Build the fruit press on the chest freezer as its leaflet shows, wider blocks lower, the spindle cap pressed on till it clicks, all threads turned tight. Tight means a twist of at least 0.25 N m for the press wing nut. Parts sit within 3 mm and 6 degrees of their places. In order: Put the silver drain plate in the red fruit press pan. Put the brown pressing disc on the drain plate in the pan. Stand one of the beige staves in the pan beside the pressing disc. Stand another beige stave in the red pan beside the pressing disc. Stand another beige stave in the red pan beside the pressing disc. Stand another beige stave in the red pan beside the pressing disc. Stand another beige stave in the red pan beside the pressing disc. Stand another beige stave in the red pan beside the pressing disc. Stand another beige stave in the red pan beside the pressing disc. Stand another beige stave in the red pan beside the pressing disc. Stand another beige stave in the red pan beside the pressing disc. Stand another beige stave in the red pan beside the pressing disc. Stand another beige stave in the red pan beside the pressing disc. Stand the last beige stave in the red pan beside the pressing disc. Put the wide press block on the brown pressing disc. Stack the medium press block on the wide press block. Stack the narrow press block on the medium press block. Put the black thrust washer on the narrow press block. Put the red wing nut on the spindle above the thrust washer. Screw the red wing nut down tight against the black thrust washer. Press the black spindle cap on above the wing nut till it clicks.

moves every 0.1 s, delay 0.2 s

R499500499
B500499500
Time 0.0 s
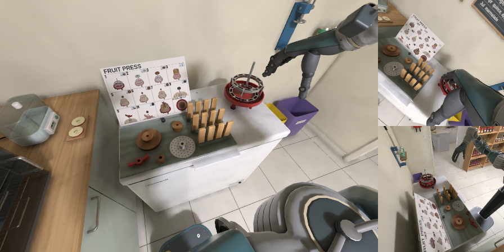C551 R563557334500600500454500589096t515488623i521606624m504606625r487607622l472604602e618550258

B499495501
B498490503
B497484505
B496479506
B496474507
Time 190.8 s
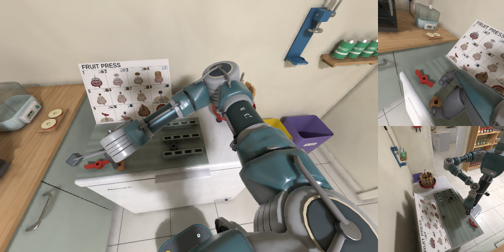C551 R425626311478596484443500582057t515511624i523583625m506583626r490540566l479539559e524559335

hold
hold
hold
hold
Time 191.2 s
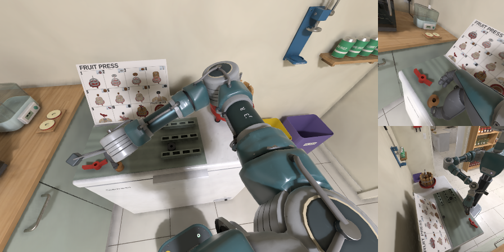C551 R424626311477596484443500582057t515511624i523583625m506583626r490540566l479539559e522559335

hold
R501505499
R502511499
R502514500
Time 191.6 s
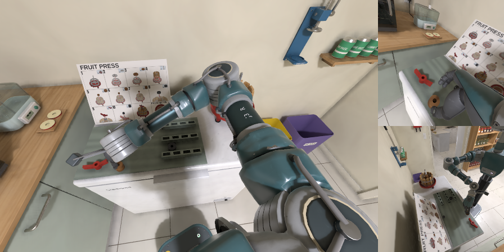C551 R425627311477596484443500582057t515511624i523583625m506583626r490540566l479539559e522559335

R501513499500501499500
R500509498
R499503498500500500500
hold
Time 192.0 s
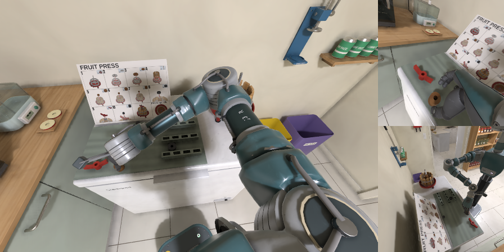C551 R425632311478596484444501583057t515511624i523583625m506583626r490540566l479539559e522563334

hold
R499509499t500503500i500497500m500497500
R499518499t500505500i500495500m500495500e497511498
R499522499i500495500m500495500e497511498
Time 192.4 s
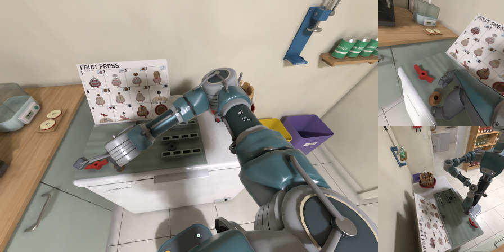C551 R425633311478596484443501582056t515511624i523582625m506583626r490540566l479539559e522564334

R500518499t500504500i500495500m500495500
R500511499t500504500i500495500m500495500
Rt500504500i500495500m500495500
Rt500504500i500495500m500494500
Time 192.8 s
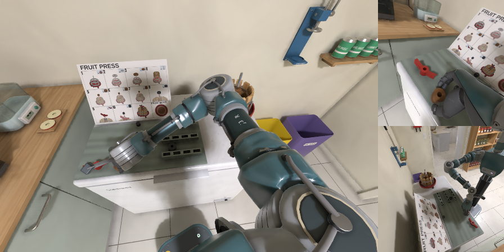C551 R425641311478596484443501582044t515517625i523576625m506576626r490540566l479539559e521569334

Rt500504500i500495500m500494500
Rt500504500i500495500m500494500
Rt500505500i500495500m500494500
Rt500501500i500495500m500499500
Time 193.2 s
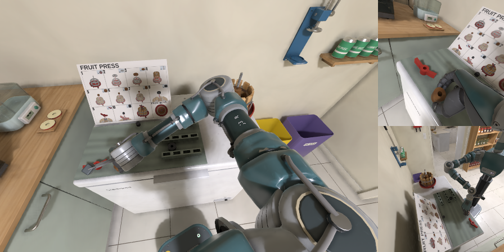C551 R425641311478596484443501582033t515521625i523569625m506569626r490540566l479539559e521569334

Ri500499500m500498499
Rt500510498i500497499m500495498r500500499
Rt501518496i499494498m500492497r500500497l500500497
Rl501500497
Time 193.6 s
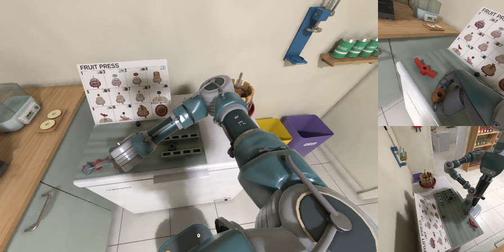C551 R425641311478596484443501582031t515521625i524567625m506567625r490540566l479539559e521569334

Ri499493498m499491497r500500497
R500492499r500500497l501501498
R500478499l500500498
R499468499r500500497l500500498e502480503
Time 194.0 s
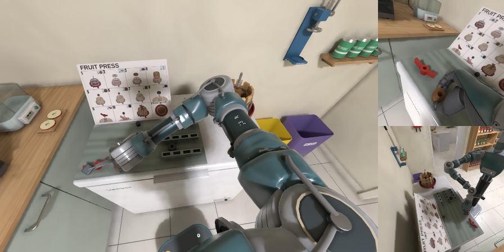C551 R425640311478596484443501582029t515523624i524567625m506567625r491540562l479540556e522568334

R499467498r500500497l500500498e502477503
R499476498
Rr499501498l500501498
R500498499
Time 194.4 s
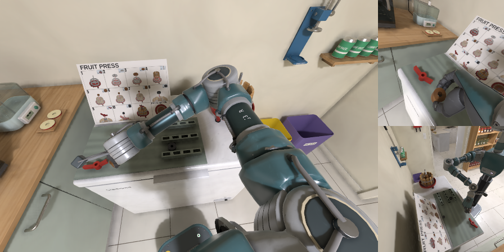C551 R425628311478596484443500582028t515523624i523567625m506567625r491540559l479540553e522560335

hold
Rr500501499l500501499
R505497502
R514493508
R528487517r500501499
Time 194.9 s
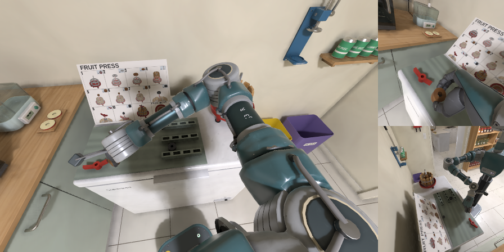C551 R425627311478596484443501582028t515523624i523567625m506567625r490541557l478541552e524559335

R541481525500499500500e552482502
R549478530500498500500
R552476531500497500500t501517496r500501499e568478491
R552476531500497499500t501516496e567480485
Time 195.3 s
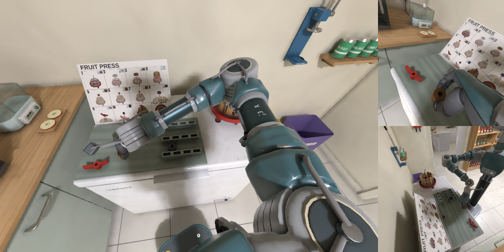C551 R439621320478596484442500582028t515523624i523567625m506567625r490542556l478542551e544553335

R551476532500497499500t501517496i499493498e563482479
R551476532500496500500t501516496
R552475532500496500500
R553476532500496499500
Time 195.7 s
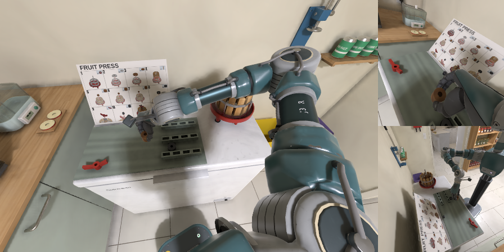C551 R461610335479596484439500579028t515523624i523567625m506567625r490543556l478542551e572545327

R552477533501495499500
R552476533501495499500
R552476532500495499500e531504473
R552476532500495499500e524504477
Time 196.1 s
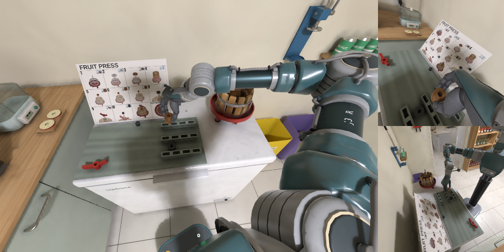C551 R484600350480597483434499575028t515523624i523567625m506567625r490543556l478542551e591546313

R552477532500496500500t501517496m500491497e518504481
R553477532500496500500t501516496m500492497
R553477532501496499500
R552478532501496499500t501517496m500491497
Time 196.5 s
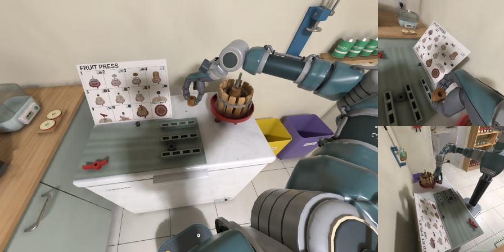C551 R506590364481596482429499571028t515523624i523567625m506567625r490543556l478542551e599548305

R552478532500496499500t501519495i499492498m500490497
R553478533500496499500t502521494i499491497m500489496
R553479533501497499500t502522494i499490498
R551482531501498499500m499488496e488491513
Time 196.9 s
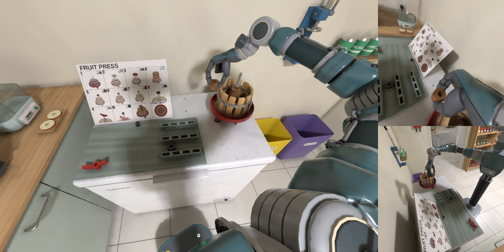C551 R529581379482597481425499566028t515523624i523567625m506567626r490543556l478542551e599548305

R547486528e485488515
R537492522
R524501514
R511505506
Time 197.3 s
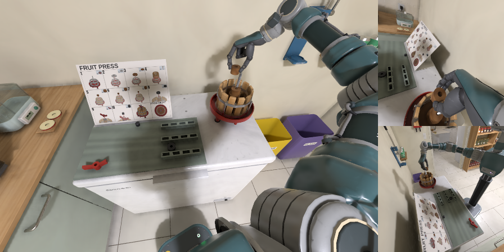C551 R550574393482597481423498564028t515524624i524566625m506567626r490543556l478542551e594544310

R504503501t501515497i499493498m500492497l500500499
hold
hold
Rt501516496
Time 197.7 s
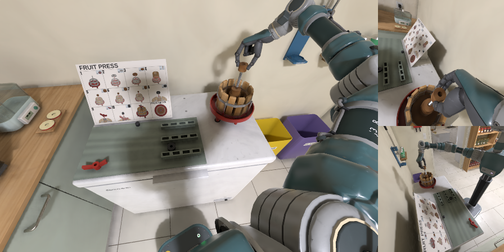C551 R555575396483597482423499564028t515523624i524566625m506567626r490543556l478542551e593544311

hold
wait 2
R498501498
R498503498
R498505498
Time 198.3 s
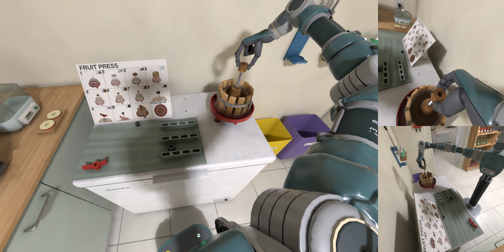C551 R555575396483597482423499564028t515523624i524566625m506567626r490543556l478542550e593544311

R499506498
R499507498
R500508498500500501500
R500516498
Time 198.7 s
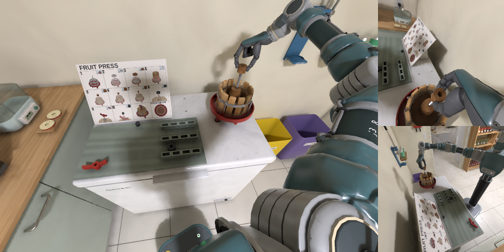C551 R555578396483597482423499564028t515523624i524566625m506567626r490543556l478542550e593545311

R499526498
R499534498
R499536498
R499530498
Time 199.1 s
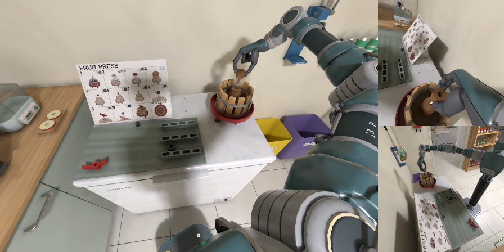C551 R555587396482597482423498564028t515523624i524566625m506567626r490543556l478542550e594549310

R500521498
R500510498
hold
hold
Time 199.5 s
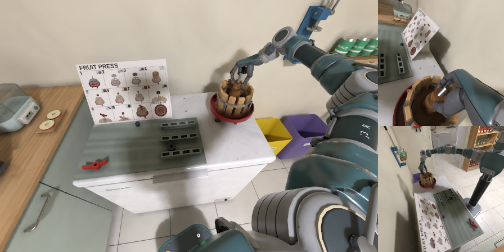C551 R555599396482597481423498564028t515523624i524566625m506567626r490543556l478542550e594551310

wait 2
R499499498t501508499i499497499m500496499
R499500498t500499500i500499500m500499500
Ri500501500m500501500
Rt500499500i500502500m500502500
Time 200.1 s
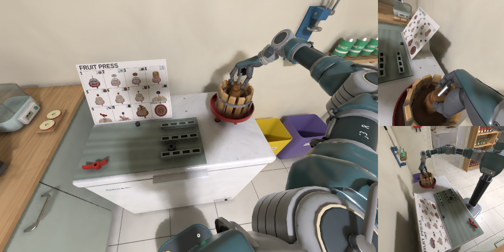C551 R555599396482597482423498564030t515522625i523567625m506567626r490543556l478542550e594551310

Rt500499500i500503500m500503500
Rt500498500i500503500m500503500
Rt500493500i500509500m500509500r500499504l501498502
Ri500510500m500509500r500499503l501498505
Rt500496500m500507499r500498507l500499504
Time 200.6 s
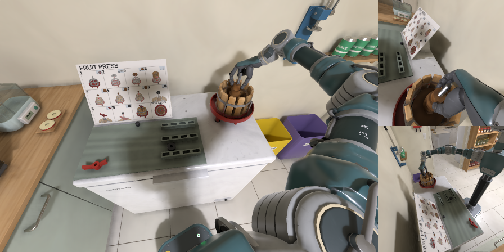C551 R555599396482597482424498564036t515519625i524570625m506571626r490543556l478542550e594551310

Ri500503500r500499504l500499506
R499496498t500499500i500501500m500502500
R499485498t500494500i500506500m500506500r500500502l501499504e497493503
R494474496t500495500r500500502
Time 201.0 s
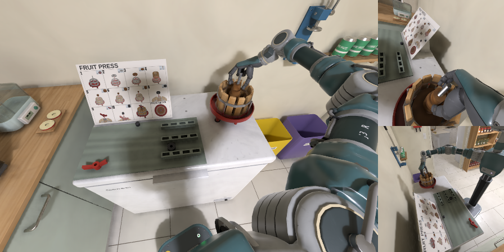C551 R555599396482597482424498564050t515514625i524579625m506579625r490541562l478539557e594551310

R479469492501498500500r500500502
R463473485501495499500r500500502
R447482478502490498500
R438493471503487498500
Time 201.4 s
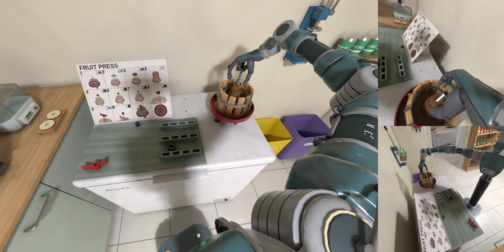C551 R549589394483597482422498563060t515509625i524585625m506585625r490541564l479539559e595548309

R436502466503484498500e494497506
R438507463504481498500e493495506
R441512461505480498500
R443517458505479498500
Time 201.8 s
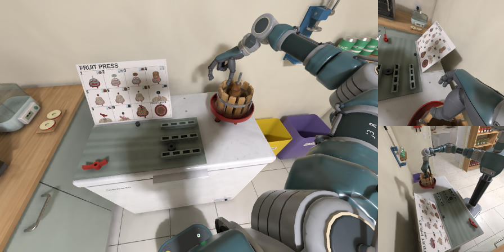C551 R524587382490598483411499545060t515509625i524585625m506585625r490541565l479539559e593546311

R447521456505479499500
R449524455506479500500e486502512
R453530454506479500500e486503512
R457534454505480500500e484504513
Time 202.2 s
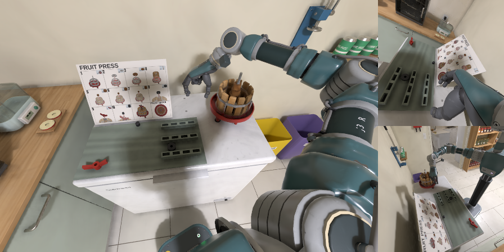C551 R501595364497599489401499516060t515509625i524585625m506585625r490541565l479539559e588547316

R462541455504483500500
R467546458504485501500
R475551465503489501500
R483552473502493501500e485516510
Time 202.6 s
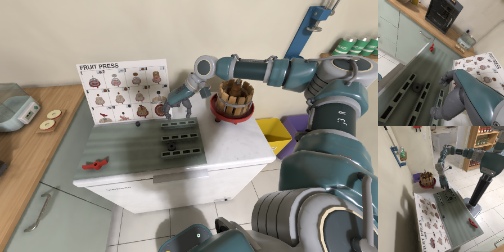C551 R484611346500600496401499488060t515509625i524585625m506585625r490541565l479539559e580550322

R491543484501496501500e488513506
R497530493
R499515498
hold
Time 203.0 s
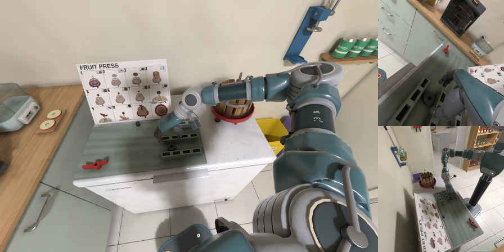C551 R477631336499600499402499478060t515509625i524585625m506585625r490541565l479539559e575555325

hold
R500501498
R501509498501501500500t500505500i500495500m500495500
R501517499
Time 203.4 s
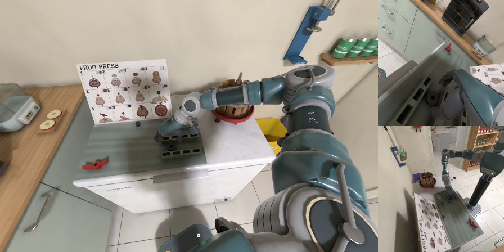C551 R477634336499600499402498478060t515509625i524585625m506585625r490541565l479539559e574556326

R501520499i500495500m500495500
R500518499t500504500i500495500m500495500
R499510498t500504500i500495500m500495500
R499503498i500495500m500495500
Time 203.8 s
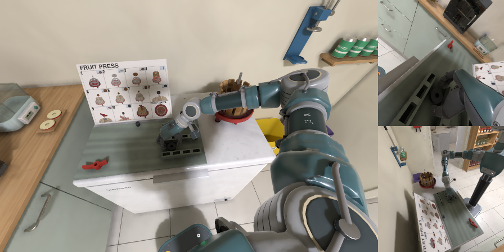C551 R477642336499600499402498479050t515514625i524579625m506579625r490541565l479539559e573560326

Rt500504500i500495500m500495500
Rt500504500i500495500m500495500
Rt500504500i500495500m500495500
Rt500505500i500495500m500495500
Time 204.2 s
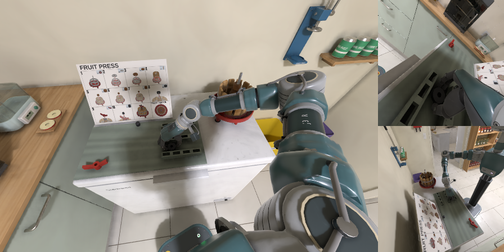C551 R477643336499600499402498479038t515519625i524573625m506572625r490541565l479539559e573560326

Rt500505500i500499500m500499500
Rt500508499i500497499m500497499
Rt501516496i499493498m500494497r500500497l500500498
Rt502522494i499489497m500490496l501500497
R499497498
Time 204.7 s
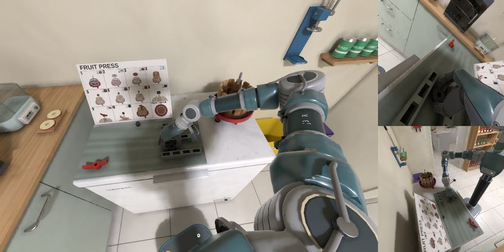C551 R477643336499600499402498479033t515522625i524570625m506570625r490541565l479539559e573560326

R500484498t502521494i498487497m500489496r500500497l501501497
R500471499e507487497
R500466498m499489497r500500497l500500498e507485497
R499470498i499488497r500500497l500500498e506489497
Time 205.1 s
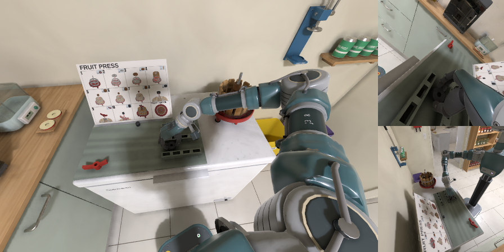C551 R478637336498600500402498479032t515523624i524570625m507569625r490541561l479539555e575557325

R500483498e505495498
R500494499r499501497l500501498
hold
hold
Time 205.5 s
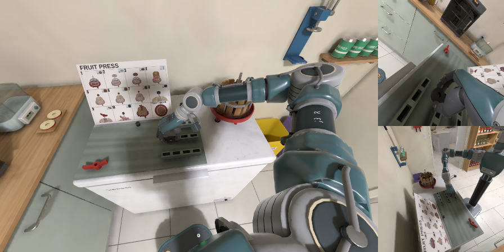C551 R478629336499600500402499479032t515522624i524570625m506569625r490541558l479540553e576554325

R508492505r500501499l500501499
R520484513501501500500
R534475523501504500500
R542470530500507500500
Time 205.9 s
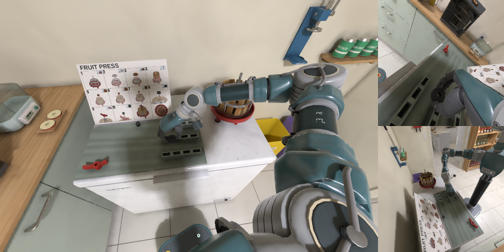C551 R482626339499600500402499480032t515522624i524570625m506569625r490542557l478541552e580554322

R546467533500509500500
R547466534500510500500e524493478
R547465535500512500500
R547464535500513500500
